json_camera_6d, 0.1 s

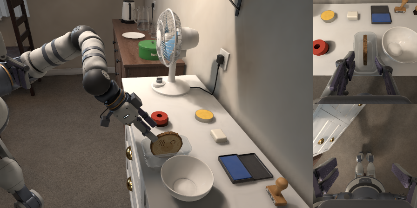R -367 -17 529, -5 85 52, -54 41 -73, 120. L -19 83 718, 58 61 54, 22 52 -82, 49. Camera 1371, 5 -85 -52
{"right": {"position": [-0.367, -0.017, 0.529], "rotation": [0.841, 0.319, -0.437, -0.539, 0.415, -0.733], "gripper": 0.120}, "left": {"position": [-0.019, 0.083, 0.718], "rotation": [0.782, -0.599, -0.173, 0.220, 0.524, -0.823], "gripper": 0.049}}

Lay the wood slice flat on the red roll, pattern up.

{"right": {"position": [-0.367, -0.017, 0.529], "rotation": [0.841, 0.319, -0.437, -0.539, 0.415, -0.733], "gripper": 0.120}, "left": {"position": [-0.007, 0.095, 0.729], "rotation": [0.781, -0.600, -0.173, 0.219, 0.523, -0.824], "gripper": 0.049}}
